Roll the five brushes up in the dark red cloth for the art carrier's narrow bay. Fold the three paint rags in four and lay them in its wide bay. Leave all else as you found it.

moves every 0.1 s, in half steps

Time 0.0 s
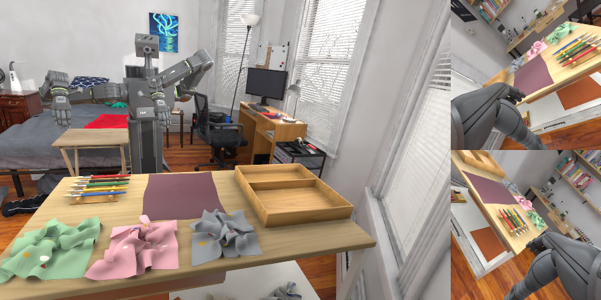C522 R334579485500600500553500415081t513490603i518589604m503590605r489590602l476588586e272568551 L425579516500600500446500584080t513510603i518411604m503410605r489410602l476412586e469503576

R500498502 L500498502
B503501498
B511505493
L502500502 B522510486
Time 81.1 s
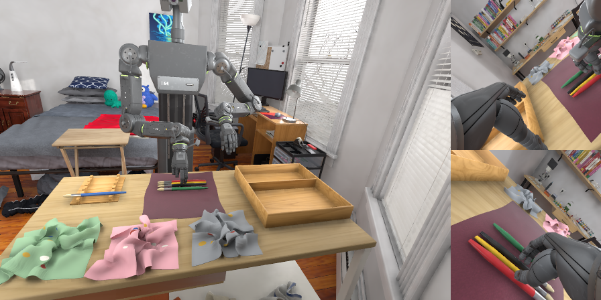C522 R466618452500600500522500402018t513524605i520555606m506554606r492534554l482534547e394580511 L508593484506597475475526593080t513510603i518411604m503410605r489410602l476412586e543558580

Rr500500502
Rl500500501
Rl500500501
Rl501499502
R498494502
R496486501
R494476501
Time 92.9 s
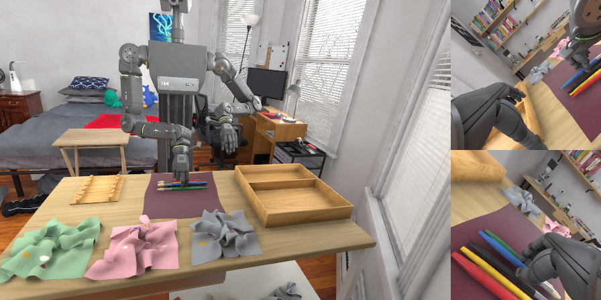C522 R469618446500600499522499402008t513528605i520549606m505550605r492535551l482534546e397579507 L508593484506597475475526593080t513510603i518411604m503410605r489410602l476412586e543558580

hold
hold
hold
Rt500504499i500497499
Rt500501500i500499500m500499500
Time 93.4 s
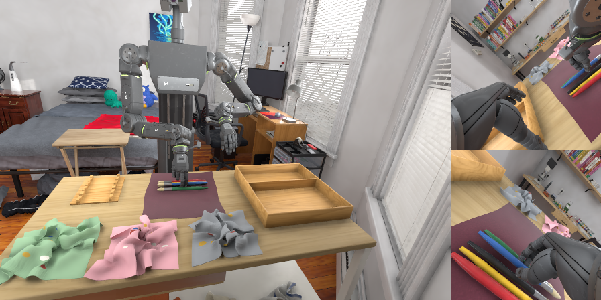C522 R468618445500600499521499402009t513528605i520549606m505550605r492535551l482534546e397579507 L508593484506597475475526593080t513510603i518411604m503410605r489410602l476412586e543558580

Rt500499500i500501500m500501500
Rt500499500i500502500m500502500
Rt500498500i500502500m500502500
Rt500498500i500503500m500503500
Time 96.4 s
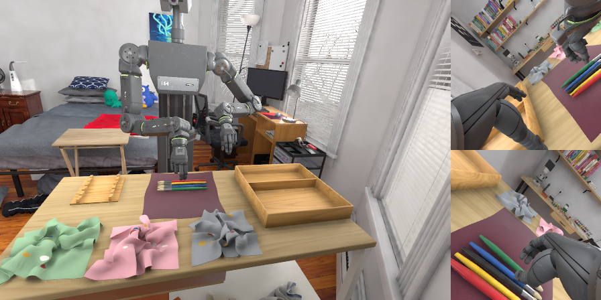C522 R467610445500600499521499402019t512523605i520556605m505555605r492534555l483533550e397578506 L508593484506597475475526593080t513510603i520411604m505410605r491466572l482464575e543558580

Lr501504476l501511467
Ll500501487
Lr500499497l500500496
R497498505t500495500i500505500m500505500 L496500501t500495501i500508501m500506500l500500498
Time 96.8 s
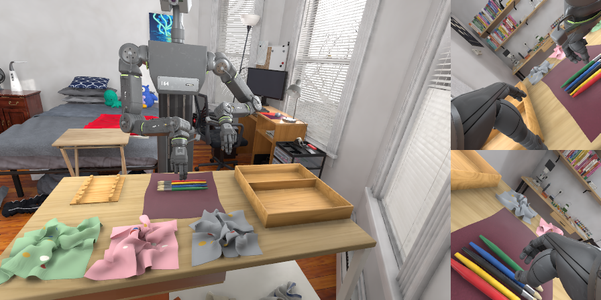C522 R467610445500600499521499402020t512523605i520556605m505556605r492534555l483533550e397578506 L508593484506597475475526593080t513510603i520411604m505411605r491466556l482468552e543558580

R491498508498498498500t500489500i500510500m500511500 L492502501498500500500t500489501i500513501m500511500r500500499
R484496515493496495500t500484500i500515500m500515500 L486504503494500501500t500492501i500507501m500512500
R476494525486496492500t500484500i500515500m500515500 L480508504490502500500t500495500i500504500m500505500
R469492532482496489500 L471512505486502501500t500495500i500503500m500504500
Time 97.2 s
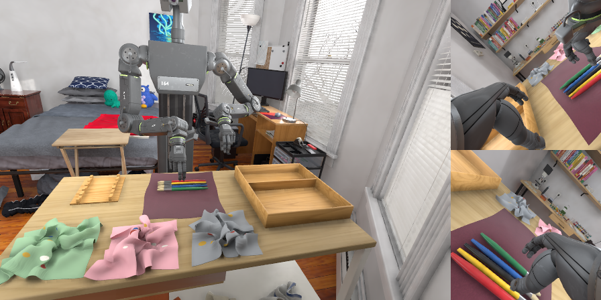C522 R465610447503600495523494403053t512507605i520572605m505572606r492534555l483533550e393579508 L506594484506596472475529592066t513501604i520422606m505422605r492466556l482468551e541559581

R463492540477496488500 L465518507482502501500t500489501i500505500m500504500r500500499l501500499
R459494542477494486500i500502500 L459522508478502502500t500498500i500501500m500502500r500501500
R459496544475494486500m500501500e424500549 L453526509476504502500t500491500i500504500m500505500r500500499
R460498546475496484500 L450528507474504503500t500503500i500499500m500499500r500500501
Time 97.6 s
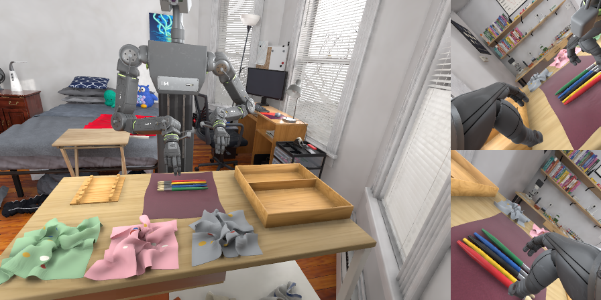C522 R459609454510598482525480405060t512503605i520575605m505575605r492534555l483533550e382580516 L500598485505592460476540589053t513493605i520426606m505426605r492466555l482468550e535562586

R458500548473498485500 L449530508474504503500t500503500m500499500
R455502553470498483500 L447532508474504503500
R452506558466496484500 L445534508474506501500
R451508562464496482500 L447536508474506501500e434516527
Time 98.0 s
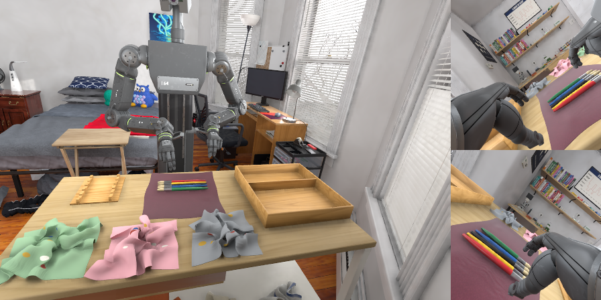C522 R452609461520592466524462411060t512503605i520576605m505576605r492534555l483533550e370579527 L491603485503585447478552582059t513497605i520424606m505425605r492466556l482468550e524565592

R451512564462496483500 L449536508476506500500
R452512562464496482500e441470574 L452538507480506502500
R456514557466496484500 L458536504482506501500
R462516550471496487500 L464534503486504501500
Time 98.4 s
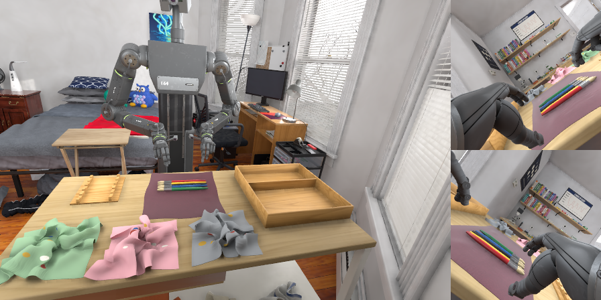C522 R444610471529581449521443421060t512503605i520576605m505576605r492534555l483533550e359574539 L484609486501578437480561576060t513497605i520424606m505425605r492466556l482468550e514568594

R472518538478496490500 L471532499490502500500
R480518526486496492500 L477532498494502501500
R489520516 L483532497
R492526510 L487534496
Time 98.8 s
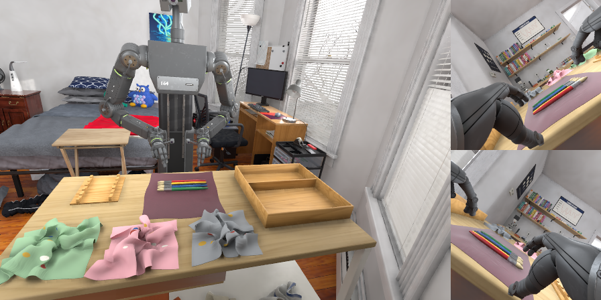C522 R441613475533575443520436426060t512503605i520576605m505576605r492534555l483533550e355572542 L480614485500575434480564574060t513497605i520424606m505425605r492466556l482468550e511570592

R495532507 L491536496
R497536505 L493536495
R496538503 L493536495
R496538503 L493534495500500500500
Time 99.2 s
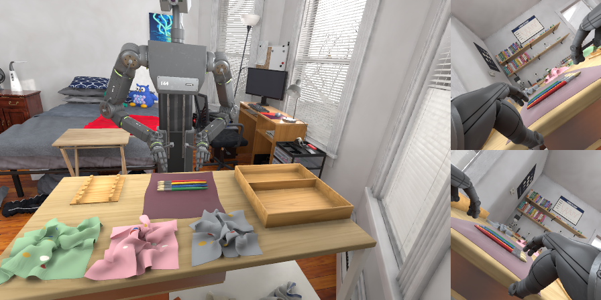C522 R441619476533575443520436426060t512503605i520576605m505576605r492534555l483533550e356572542 L478620485500575434480564574060t513497605i520424606m505425605r492466556l482468550e511572589

R496536503 L493530495
R498532502 L495526497
R500524502 L498520498
R500516500 L500512498
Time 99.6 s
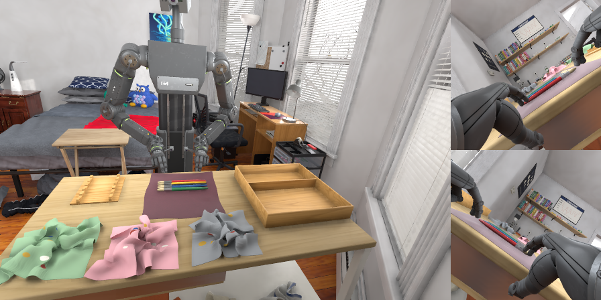C522 R440624476533575443520436426060t512503605i520576605m505576605r492534555l483533550e357573541 L478624484500575434480564574060t513497605i520424606m505425605r492466556l482468550e510573587

R500508500 L500506498
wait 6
R502500500
hold
hold
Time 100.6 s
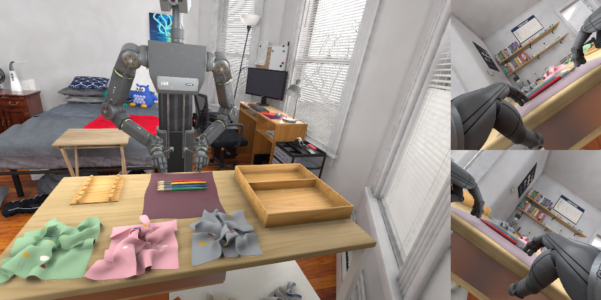C522 R440625476533575444520436426060t512503605i520576605m505576605r492534555l483533550e358573540 L477625484500575434480564574060t513497605i520424606m505425605r492466556l482468550e510573586

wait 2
R500502500 L500502500
R500506500 L500506500
R500510500 L500510500
R500512500 L500512500
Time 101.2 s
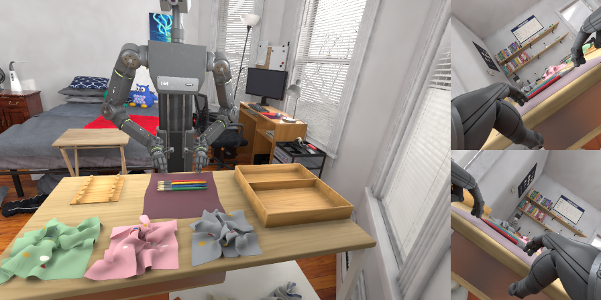C522 R441626476533575443520436426060t512503605i520576605m505576605r492534555l483533550e358573540 L478626484500575434480564574060t513497605i520424606m505425605r492466556l482468550e510573586

R500512500 L500514500
R500512500 L500514500
R500514500 L500514500
R500512502 L500512500
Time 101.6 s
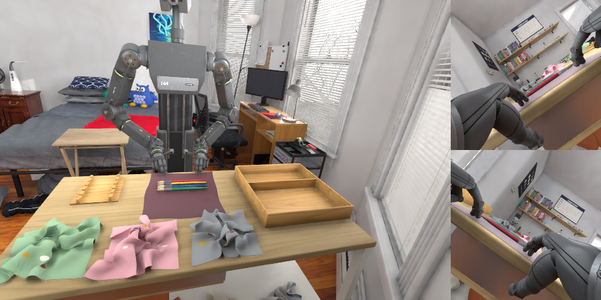C522 R440628476533575443520436426060t512503605i520576605m505576605r492534555l483533550e359574540 L477628484500575434480564574060t513497605i520424606m505425605r492466556l482468550e510574585

R500510502 L500512502
R500500500 L500498500
Rm500497500
hold
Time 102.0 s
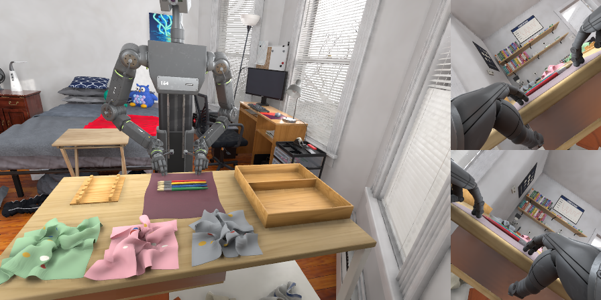C522 R440628476533575443520436426061t512503605i520576605m505578605r492534555l483533550e359574539 L477628484500575434480565574060t513497605i520424606m505423605r492466556l482468550e510574584

Rm500497500 Lm500502500
Rm500497500
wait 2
Rm499497500 L500502502
hold
R500502500m500496500 L500504502
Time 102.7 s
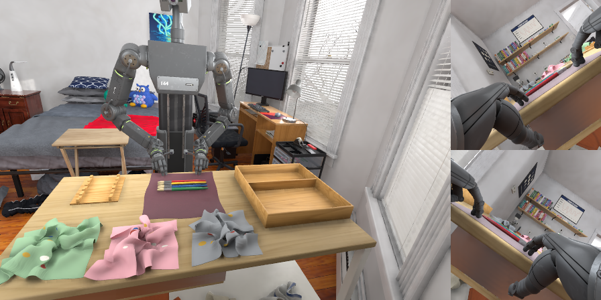C522 R441628476533575443520436426061t512503605i520576605m505577605r492534555l483533550e359574539 L477628484500575434480564574060t513497605i520424606m505424605r492466556l482468550e510574584

Rm500496500 L500504500
R500502502 L500504500
L500502502
R499502504 L499502504m500503501
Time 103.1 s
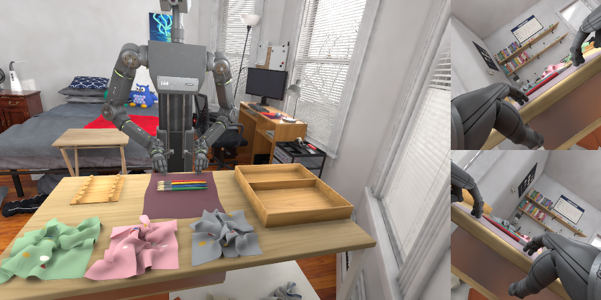C522 R441628476533575443520436426061t512503605i520576605m505577605r492534555l483533550e359574539 L477628484500575434480565574061t513497605i520424606m506423605r492466556l482468550e510574584

R499502506 L497502507
R498502509m500495500 L498502511m499504501
R498502509 L496502513m499505500
R496502511 L497502515m499506500
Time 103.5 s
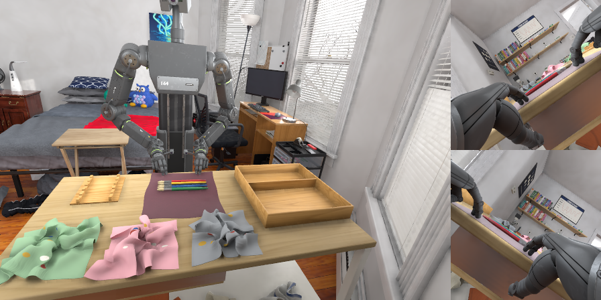C522 R440628477533575443520436426061t512503605i520576605m505577605r492534555l483533550e359574540 L477628485500575434480565574062t513497605i520424606m505421606r492466556l482468550e510574585

R496502511 L495502515m500507499
R496502513 L495502517
R496502513m499494500 L495502517m500507499
R498502511 L497502517m500507500
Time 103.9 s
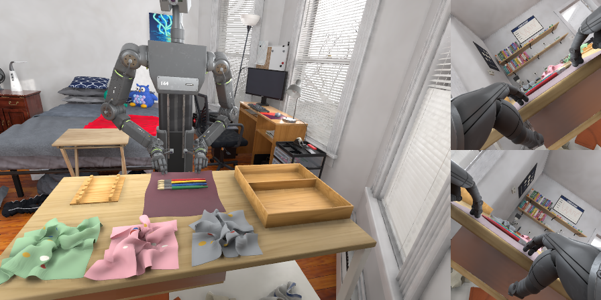C522 R440628479533575443520436426061t512503605i520576605m505577605r492534555l483533550e358573541 L476628488500575434480565574061t513497605i520424606m505423605r492466556l482468550e510573586

R498502511 L497502515m500507500
R498502509 L496502513
R498502509 L496502511m500508500
R497502507m500493500 L498502509
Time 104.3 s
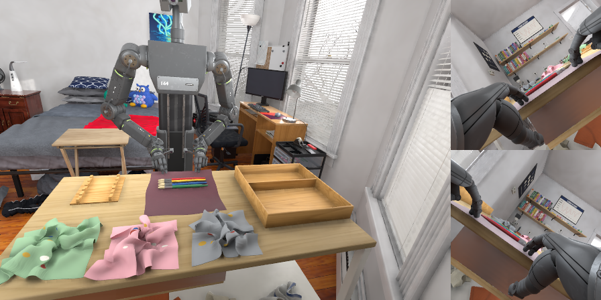C522 R439628480533575443520435426061t512503605i520576605m505577605r492534555l483533550e358573541 L476628490500575434480565574061t513497605i520424606m506423605r492466556l482468550e511572588

L497502507
L499502504
Lm499508500
hold
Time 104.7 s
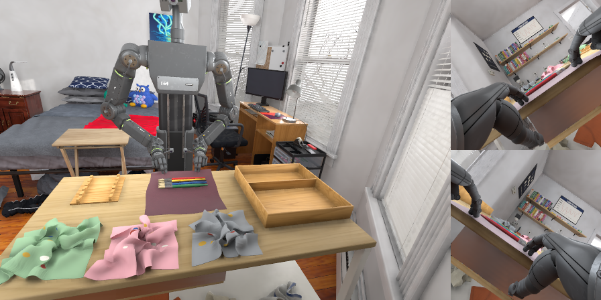C522 R439628481533575443520435426061t512503605i520576605m505576605r492534555l483533550e357573542 L476628491500575434480565574060t513497605i520424606m505424605r492466556l482468550e511572588

Rm500493500
Lm499509499
Rm500492500
R500500500t501502499i500495500m500498500 L500502500t500497500i500504500m500502500
R502498498m500499500 L502498498m500500501
R502496498t500503500i500495500m500499500 L501496496i500504500
R501494496t500505500i500495500m500499500 L501494494t500497500i500504500
R501494496t500506500i500495500m500501500 L501494494i500504500
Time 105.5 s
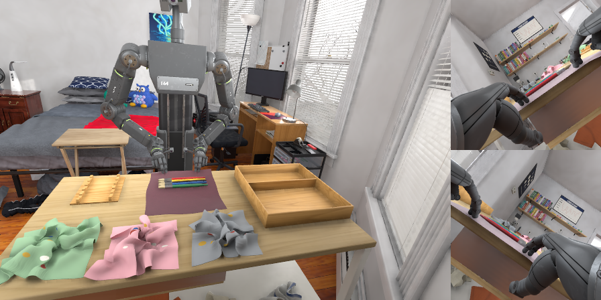C522 R439628481533575443520436426054t513506604i520571605m505576605r492534555l483533550e357573542 L476628490500575434480564574055t513494605i520428606m505424606r492466556l482468550e511572588

R501494496i500495500m500501500 L501494496t500497500i500504500
R501494496t500505500i500495500 L502494498t500497500i500505500
Rt500504500i500495500 L502494498t500497500
R502494498t500504500i500495500 L502494498t500497500i500505500
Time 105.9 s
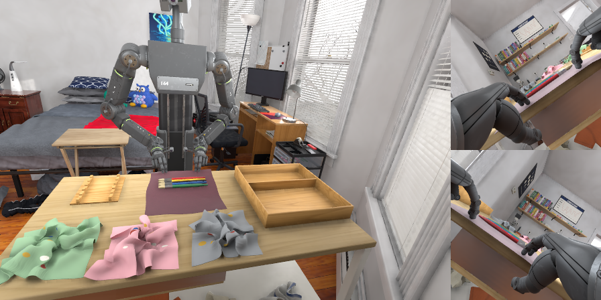C522 R439627480533575443520436426046t513513604i520565605m505576605r492534555l483533550e357573542 L476627490500575434480564574049t513491605i520433606m505424606r492466556l482468550e511572588

R502494498t500503500i500495500 L501494496t500497500i500505500
R502494498t500503500i500495500 Lt500497500i500506500
R501494496t500503500i500495500 L499494496t500496500i500506500
Rt500503500i500495500 Li500506500
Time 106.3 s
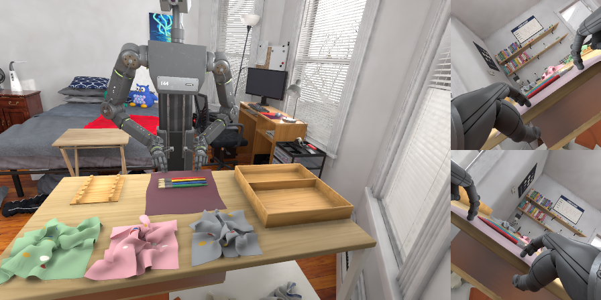C522 R440626480533575444520436426039t513516604i520560605m505576605r492534555l483533550e357573542 L476626489500575434480564574043t513487605i520439606m505424606r492466556l482468550e511572588

R499494496t500503500i500495500 L500494498t500496500i500506500
R500494498t500503500i500494500 L502496498t499496499i500507499m500499499
R502494498t500503500i500494500 L502494498t499496499i500507499
R502494498t500503500i500494500 L501494496t500496500i500507500
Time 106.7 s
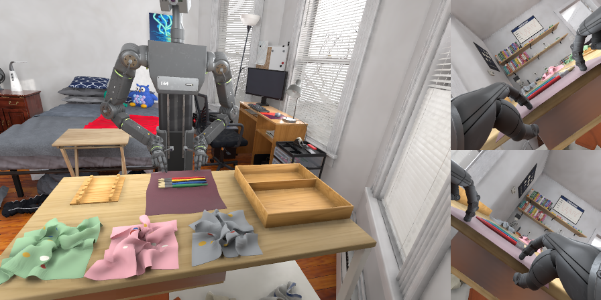C522 R440625479533575444520436426033t513519604i520554606m505576605r492534555l483533550e357573542 L476625489500575434480564574035t513483604i520446605m505423605r492466556l482468550e511572589

R501494496t499503500i499494500 L501494496t500497500
R501494496t499503500i499493499 L501494496t500497500i500506500
Rt500503500i500493499 Lt500496500i500507499
R502496498t500503500i500494499 L502496498i500507499
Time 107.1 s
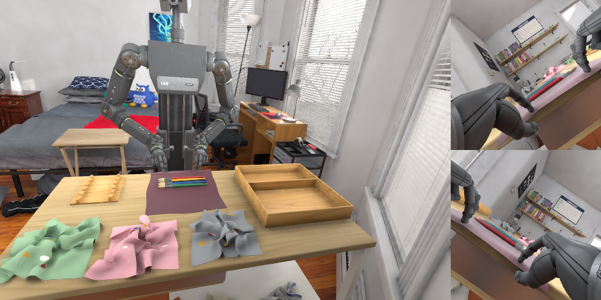C522 R440624478533575444520436426026t512523604i520546605m505576605r492534555l483533550e357573542 L476624488500575434480564574028t513479604i520452606m505423605r492466556l482468550e511572589

R502496498t500503500i500495500 L502496498t500497500i499507499
R502496498t500503500i500495500 L502496498t500496500i499506499
Rt500503500i500495499 Li499506499
R500498498t500503500i499495498 Lt500497500
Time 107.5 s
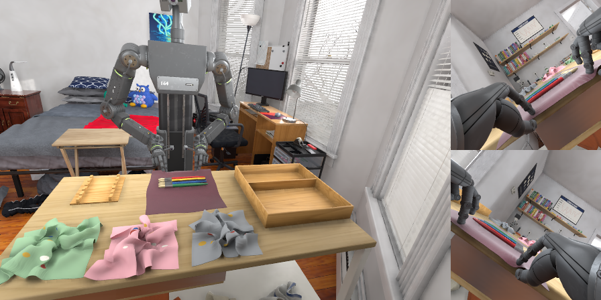C522 R440623478533575444520436426019t513526604i520540605m505576605r492534555l483533550e357573542 L477623488500575434480564574022t513475605i520458605m505423605r492466556l482468550e511572589

Rt500504500 Lt500496500
Lt500495500
Rt500504500 Lt500494500
Rt500505500i500499500 Lt500494499
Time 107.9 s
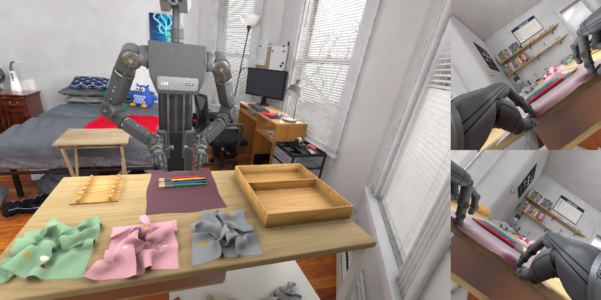C522 R440623478533575444520436426016t512529605i520539604m505576605r492534555l483533550e357572542 L477623488500575434480564574017t513472605i520461605m505423605r492466556l482468550e511572589

Rt500505500 Lt500494499
Rt500506500 Lt500495500
Rt501507499
Rt501508499 Lt500495500i500499500
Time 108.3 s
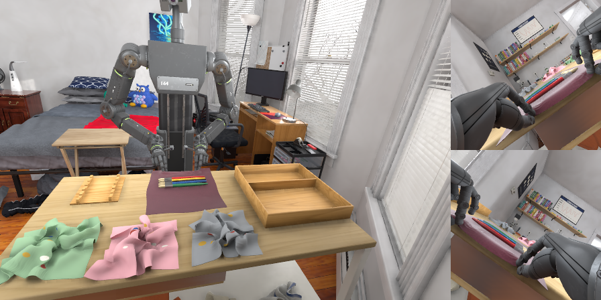C522 R440623478533575444520436426013t512533605i521540605m505576605r492534555l483533550e357572542 L477623488500575434480564574013t512468605i520460605m505423605r492466556l482468550e511572589

Rt501508499 Lt500493499
Rt502510497i498495498m500496500l500500499 Lt500493499
Rt502514494i497493497m500492500r500500498l500500498 Lt501493498i499502499m500502500r500500499
Rt503519492i496491496m500488499 Lt502489495i498506498m500506500r500500498l500499499
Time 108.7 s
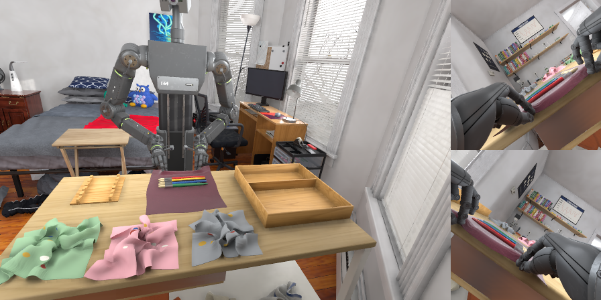C522 R440623478533575444520436426002t511541604i521538604m505573605r492533555l482533549e357572542 L477623488500575434480564574010t512463605i521458605m505423605r492466556l482468550e511572589

Rr500500497l500500498 Lt502483492i497510496m500509499r500500497l500500498
Rl500500498 Lt503483492m500508499
Rr500500498 Lt503487494i497509496m500506499r500500498l501500498
Rr500500498l501500498 Lt503491497i497507497m500503500r500500498l501499498
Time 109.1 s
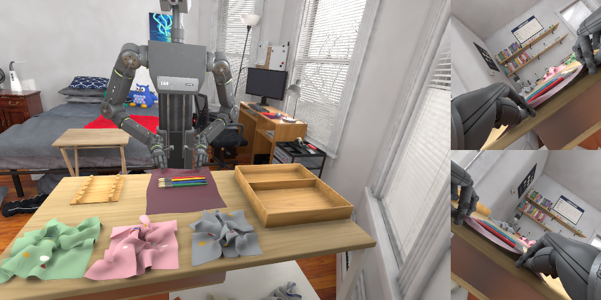C522 R440623478533575444520436426000t510548601i520536603m505564604r492533552l482533547e357572542 L477623488500575434480564574000t511452600i520462604m505433604r492466553l482467548e511572589

Rr500500498 Lt503492497m500503500r500500498
Rr499500498l500500498 Lt503492497i496507497r500500498l500500498
Rr499500498l500500498 Lt504491497m500502500r500500498l500500498
Rr500501498 Lr500500498
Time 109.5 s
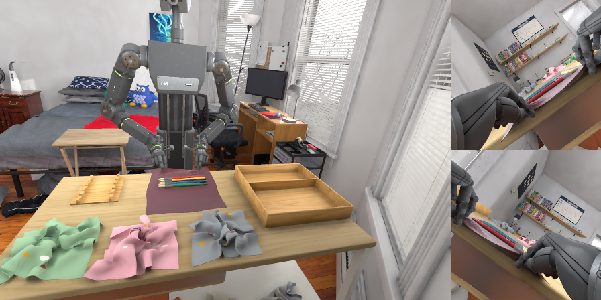C522 R440623478533575444520436426000t510548601i520536603m505564604r492533550l482533545e357572542 L477623488500575434480564574000t509451601i518461604m505435604r492466550l482467545e511572589

Rl500501499 Li498509496r500500498l500499498
Rr500501499l500501499 Lt506489495m500502500r500499498
hold
Rr499501499l500501499 Ll500499499
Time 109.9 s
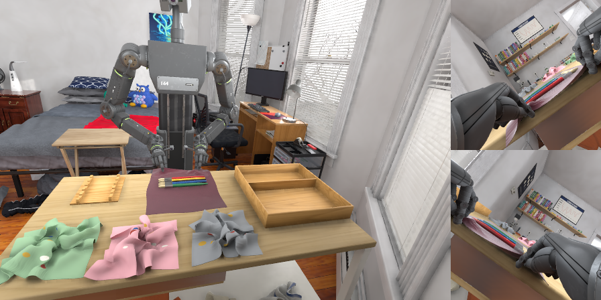C522 R440623478533575444520436426000t510548601i520536603m505564604r492534548l482534544e357572542 L477623488500575434480564574000t508451601i518461604m505437604r492466548l482466543e511572589

Lr500499499
Rr500501499
Rr500501499
Lr499499499
Rr500501500
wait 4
R500498500 L500496498
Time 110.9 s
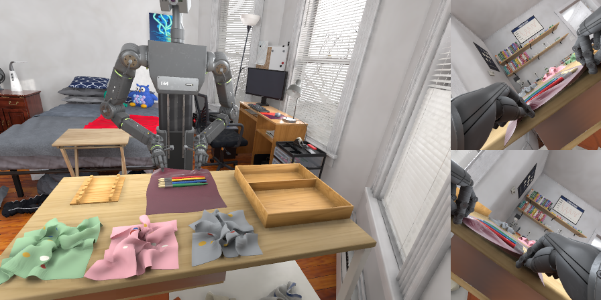C522 R440623478533575444520436426000t510548601i520536603m505564604r492536547l482535543e357572542 L477623488500575434480564574000t509450601i518461604m505437604r491464547l482465543e511572589

R502494500 L500494498
R502490498502500502500 L502490498502500502500
R501486496504500501500 L502486498504500501500
R501482496507500503500 L503484495506500501500
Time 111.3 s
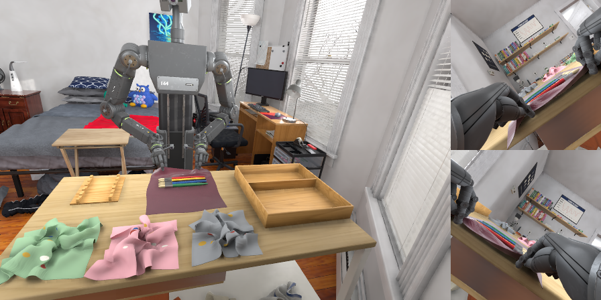C522 R440622478533576445520437425000t510548601i520536603m505564604r492536547l482535543e356572542 L477622487499576435480563575000t508450601i518461604m505437604r491464547l482465543e511571589

R501480496507500503500 L503482493508500501500
R503478493507500503500 L503480493509500502500
R502480491507500503500 L503480493509500502500
R502480489509502502500 L504480491511500502500
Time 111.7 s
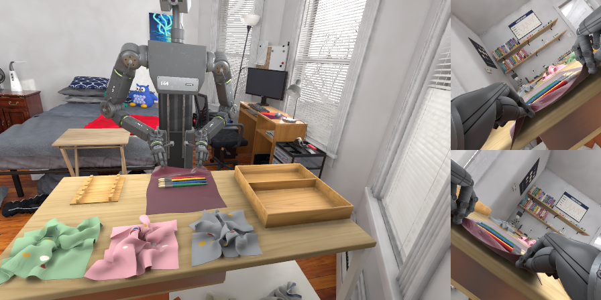C522 R441619476532579448521440423000t510548601i520536603m505564604r492536547l482535543e356572543 L477619486498579439479559578000t508450601i518461604m505437604r491464547l482465543e509571591

R502480487513502504500 L504480487511500504500e485500507
R503478485515502503500 L505478483515500503500
R505476483517500505500 L505476481517500505500
R507476480519500505500 L505476481517500505500
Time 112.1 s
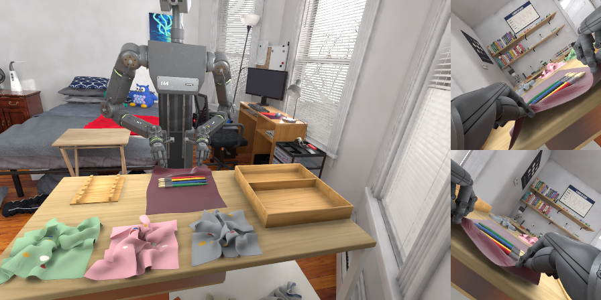C522 R441615474529584454522448418000t510548601i520536603m505564604r492536547l482535543e356572543 L478615484497584446478552583000t508450601i518461604m505437604r491464547l482465543e508571592

R507478480517498505500 L505478481517500505500e516506479
R505482485515498503500 L503484485515500503500
R504488489511498502500 L502488489511500502500
R501494496t504503498i498499499m500502500r500501499l500501499 L501492494506500501500
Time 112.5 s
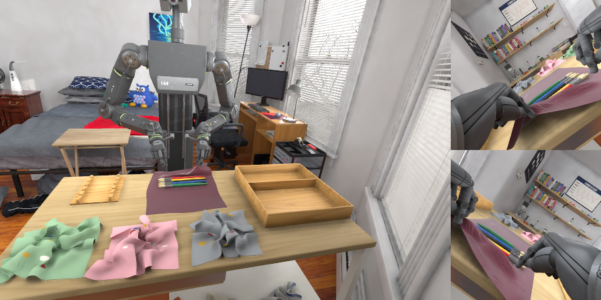C522 R442613472528588462523455414000t510548601i520536604m505564604r492536547l482535543e356572539 L479613482495588453477545586000t509450601i518461604m505437604r491464547l482465543e511572588

Rt503494502i499504502m500506501r500501498
Rt503493502m500506501r500500501l500500501 L500498500
Ri500503501r500499502l501499502
Rt503497501r500498503l501498503
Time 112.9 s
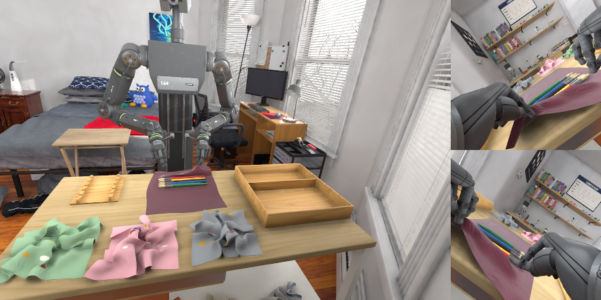C522 R442612472528588462523456413000t509543602i519539604m505570605r492536548l482535544e355572538 L479613481495588454477544587000t509450601i518461604m505437604r491464547l482465543e511572588

Rt502493502i502504501m500495500r500498508l501498507
Rr500498507
hold
Rt502494502m500499500
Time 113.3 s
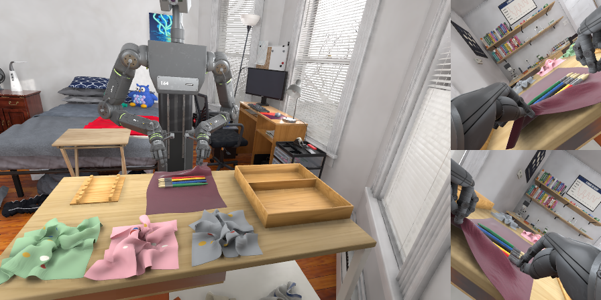C522 R442612472528588462523456413001t509538603i519538604m505565605r492534555l482533550e355572538 L479613481495588454477544587000t509450601i518461604m505437604r491464547l482465543e511572588

Rt501484504i504520505m500505501r500498506l500499502
Rt501473503i502537503m499513501r499503526l501498514
Rt502461500i499543500m499515501r497530545l498511534
Rt502469497m498518499r496549539l494539538
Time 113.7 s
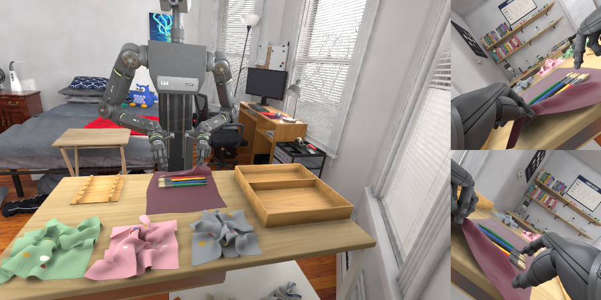C522 R442612472528588462523456413058t511506607i521575608m504579607r490546594l482535576e355572538 L479613481495588454477544587000t509450601i518461604m505437604r491464547l482465543e511572588

Rt502477496i497519496m499513499r498550520l493552521
Ri498510497r501531502l496541503
Rr501514498l499521494
Ri499503499l500508496
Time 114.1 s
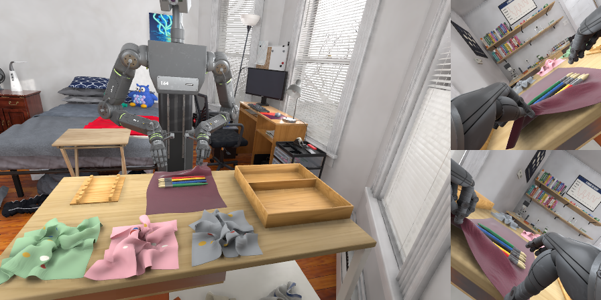C522 R442612472528588462523456413081t513490603i518589604m504589606r489588602l476584587e355572538 L479613481495588454477544587000t509450601i518461604m505437604r491464547l482465543e511572588

Rt500504501i499498501m500499500r500500499l500501500
R498502502496502501500t500507501i499495501m500496500r500495500l500498502
R495504507492502501500t500506501l500499501
R490512514482504503500i500495500m500496500r500495500l500498501
